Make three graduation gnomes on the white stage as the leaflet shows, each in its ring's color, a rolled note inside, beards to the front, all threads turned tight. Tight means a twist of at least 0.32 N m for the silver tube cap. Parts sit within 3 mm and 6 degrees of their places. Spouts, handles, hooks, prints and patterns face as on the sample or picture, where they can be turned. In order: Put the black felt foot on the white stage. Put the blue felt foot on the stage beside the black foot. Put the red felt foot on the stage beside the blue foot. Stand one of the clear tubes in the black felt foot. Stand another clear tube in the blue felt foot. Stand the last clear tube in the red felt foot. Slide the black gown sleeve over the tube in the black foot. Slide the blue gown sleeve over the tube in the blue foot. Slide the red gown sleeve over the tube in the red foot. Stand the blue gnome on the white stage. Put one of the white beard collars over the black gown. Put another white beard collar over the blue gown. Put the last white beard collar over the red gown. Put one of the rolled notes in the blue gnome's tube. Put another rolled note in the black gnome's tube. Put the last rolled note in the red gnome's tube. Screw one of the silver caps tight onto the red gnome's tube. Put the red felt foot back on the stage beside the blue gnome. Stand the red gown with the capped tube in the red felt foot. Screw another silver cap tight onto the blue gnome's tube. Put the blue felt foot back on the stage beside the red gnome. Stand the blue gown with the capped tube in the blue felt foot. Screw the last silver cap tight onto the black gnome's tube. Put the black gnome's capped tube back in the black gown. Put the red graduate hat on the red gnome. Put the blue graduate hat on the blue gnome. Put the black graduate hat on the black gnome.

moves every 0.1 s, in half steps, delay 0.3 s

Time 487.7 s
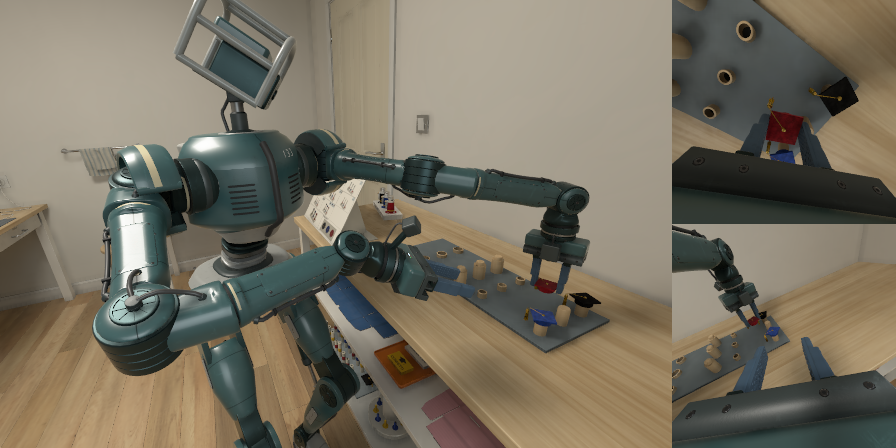C520 R554578367594534504504500400048e439562326 L619606403501600500568499427040e546538414

B499501500
B498501500
B496502500
B494502501
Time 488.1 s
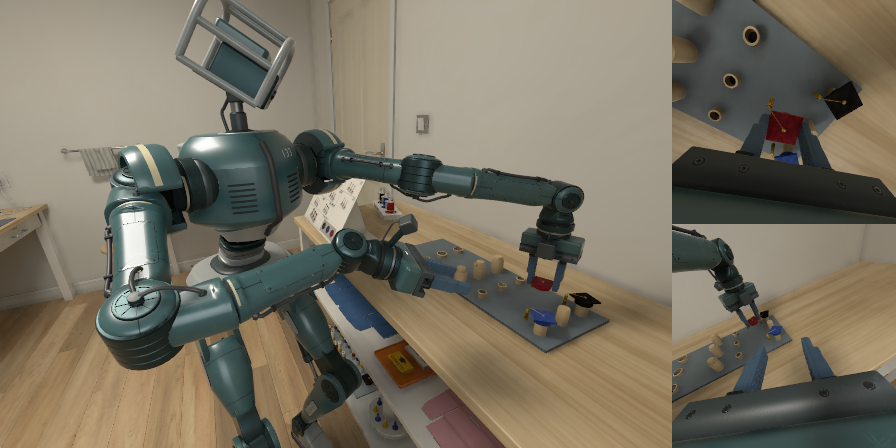C520 R553578369594534504504500400048e439562328 L618606405501600500568499427040e545538415

B492503501
B491503501
B491503500
B492503500
